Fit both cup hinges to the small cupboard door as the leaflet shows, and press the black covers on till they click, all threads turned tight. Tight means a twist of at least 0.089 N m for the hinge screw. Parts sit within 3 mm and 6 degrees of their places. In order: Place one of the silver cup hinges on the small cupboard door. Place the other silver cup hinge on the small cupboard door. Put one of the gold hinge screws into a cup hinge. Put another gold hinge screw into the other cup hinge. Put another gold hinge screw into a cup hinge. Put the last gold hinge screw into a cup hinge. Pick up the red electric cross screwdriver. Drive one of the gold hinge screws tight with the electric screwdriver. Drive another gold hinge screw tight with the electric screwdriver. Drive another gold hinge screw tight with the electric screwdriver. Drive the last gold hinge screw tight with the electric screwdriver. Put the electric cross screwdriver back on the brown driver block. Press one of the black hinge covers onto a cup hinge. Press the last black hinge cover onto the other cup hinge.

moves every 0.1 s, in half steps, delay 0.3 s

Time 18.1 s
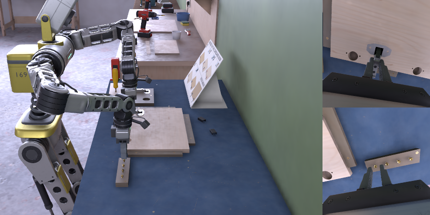C524 R470691564500600500502500400022e423613514 L472686650508600501505501400015e459604719

L469504420
L479502444498502504500
L489500471
hold
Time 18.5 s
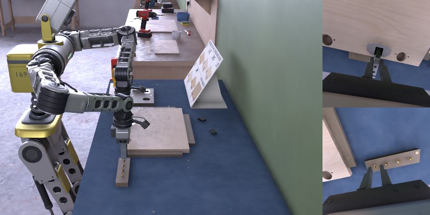C524 R470691563500600500502500400022e423613514 L464687628501600500503500400015e464607698

hold
hold
hold
hold
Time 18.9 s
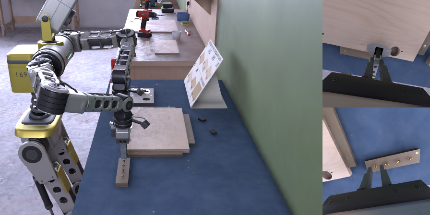C524 R470691564500600500502500400022e423613514 L462687623500600500502500400015e464609691

hold
L500502482
L501508462
L501512446
L503512442
L502510452
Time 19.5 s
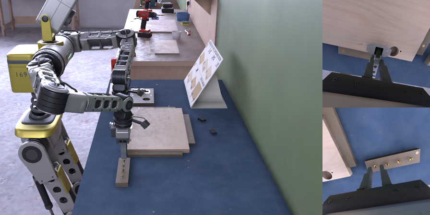C524 R470691564500600500502500400022e423613514 L462687620500600500502500400015e464609690

L501510468
L501514484
L499520494
L500520498
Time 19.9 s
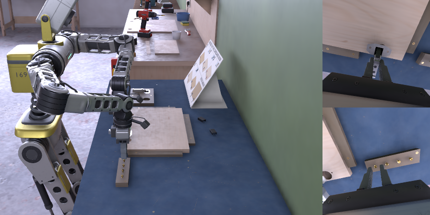C524 R470691563500600500502500400022e423613514 L462690609500600500502500400015e463613679

L500518498
L500516500
L500514500
L500508500
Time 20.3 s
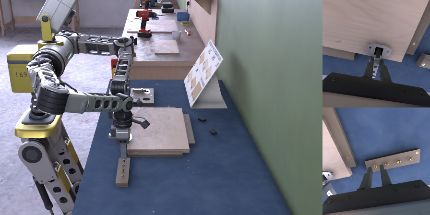C524 R470691564500600500502500400022e423613514 L462694608500600500502500400015e462616677

hold
hold
L500502500500500502517
hold
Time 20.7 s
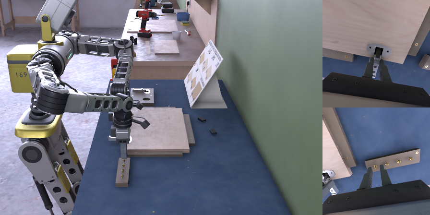C524 R470691564500600500502500400022e423613514 L462696608500600500502500400015e462618676

hold
hold
hold
hold
L500488500e500488500
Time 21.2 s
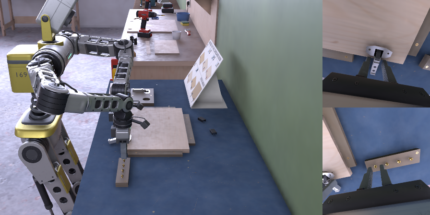C524 R470691563500600500502500400022e423613514 L462696608500600500502500400032e462618676

L500470502e502476504
L505456510e503470514
L510454521
L518464543
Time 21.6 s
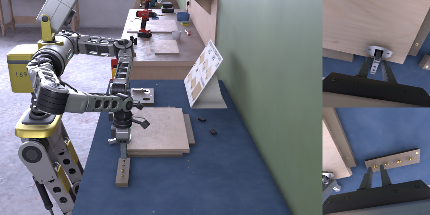C524 R470691563500600500502500400022e423612514 L462694608500600500502500400032e462615676

L528482566
L538494583
L542500593e502486586
L543500597
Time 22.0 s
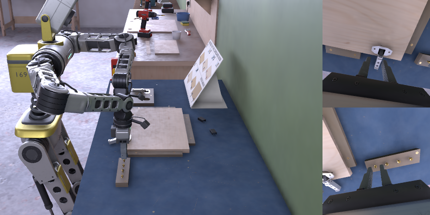C524 R470691563500600500502500400022e423613514 L465686615500600500502500400032e464611686

L543500597
L541500599
L539500601
L537500601e477492576
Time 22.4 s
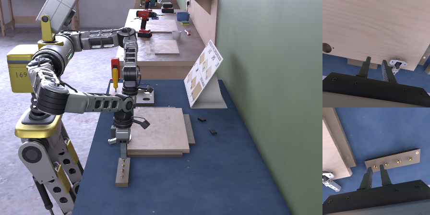C524 R470691563500600500502500400022e423613514 L473686632500600499502500400032e464609701

L533500601
L527500604
L522500607
L516500607502500500504e458496570
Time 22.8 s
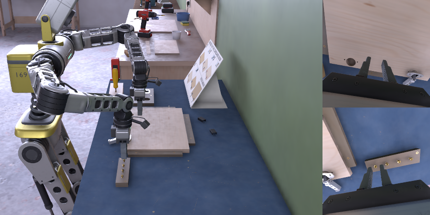C524 R470691564500600500502500400022e423613514 L483686657500600500502500400032e458608723

L509500606e456494564
L505500606500500500505e448498567
L500500608e443500563
L495500607500500500505
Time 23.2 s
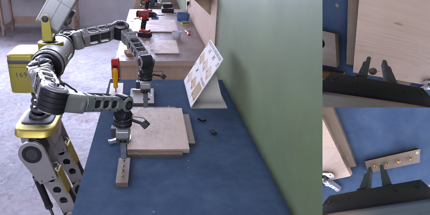C524 R470691564500600500502500400022e423613514 L487686677500600500502500400036e451608736

L489500605
L485500606502500500505
L481500606
L481500606500498500504e433504540
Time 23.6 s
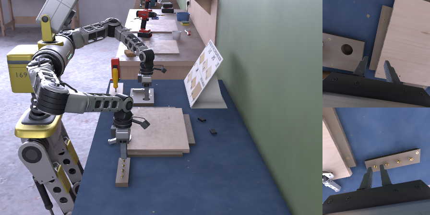C524 R470691564500600500502500400022e423613514 L487686700500600499502499400046e439608750

L479500606e435500534
L479500604502500500505
L481500602
L482500590
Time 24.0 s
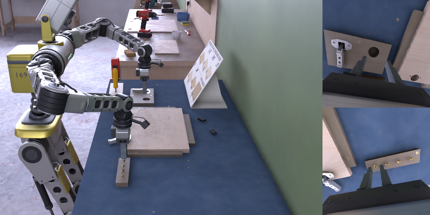C524 R470691564500600500502500400022e423613514 L483686724500600499502499400055e424610760

L486500570
L492500543
hold
L500500502500500500503
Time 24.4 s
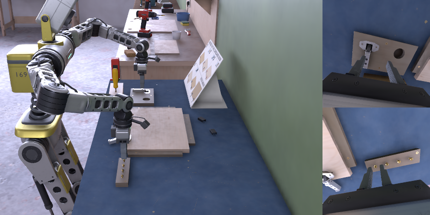C524 R470691564500600500502500400022e423613514 L479686745500600500502500400060e412611765

L500500500
hold
hold
hold
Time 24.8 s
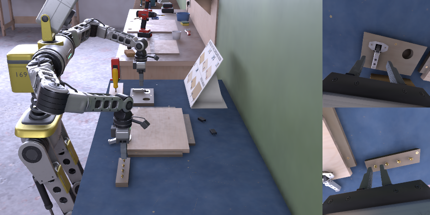C524 R470691563500600500502500400022e423613514 L478686751500600500502500400060e409612766

hold
L500516498500500500483
L500530498500500500473
L500536500
L500534500500498500500
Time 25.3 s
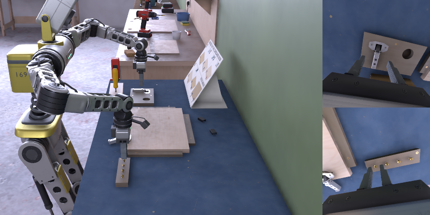C524 R470691563500600500502500400022e423613514 L478687751500600500502500400047e410612766

L502530500
L500526500
L500516500
hold
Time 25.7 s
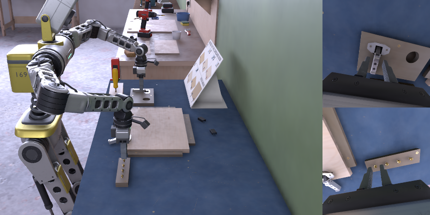C524 R470691564500600500502500400022e423613514 L478694751500600500503500400036e411613766

hold
L500498500500500500464
hold
hold
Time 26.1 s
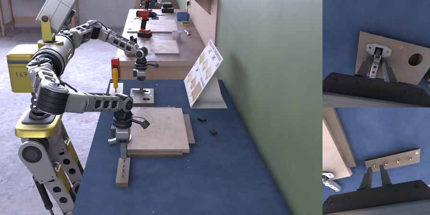C524 R470691564500600500502500400022e423613514 L478696751500600500503500400036e412614765

hold
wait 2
L500482500
L500464498
L505456490
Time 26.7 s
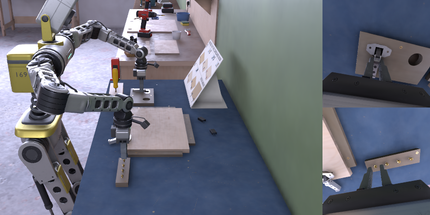C524 R470691564500600500502500400022e423613514 L478696751500600500503500400015e412614765

L512460477
L524472456e529482489
L532486435
L533496417
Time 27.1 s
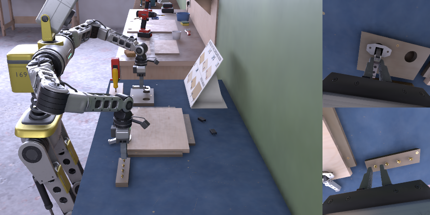C524 R470691564500600500502500400022e423613514 L478690750500600500503500400015e411613766

L526500405
L505500401
L483502401e531490483
L463500405e523488486
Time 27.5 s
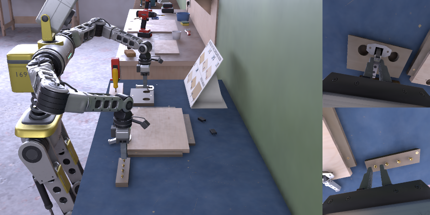C524 R470691563500600500502500400022e423613514 L484686737500600500503500400015e420610762

L452498410
L440500417
L437500419
L437500421
